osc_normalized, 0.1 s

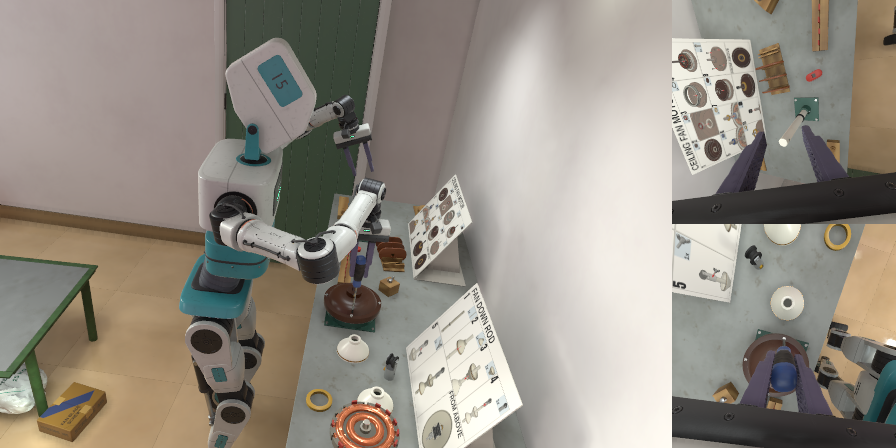R 408 -172 220, 0 0 -100, -100 -6 0, 29. L 423 353 320, 39 11 -91, -92 2 -39, 55. Base. Camera 268 -1362 1024, 4 88 -48, 99 1 11

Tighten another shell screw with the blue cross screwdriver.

[0.003, 0.001, 0.004, 0.002, 0.003, 0.357, 1.00, 0.000, 0.000, 0.000, 0.000, 0.000, 0.000, 0.14, 0.000, 0.000, 0.000]
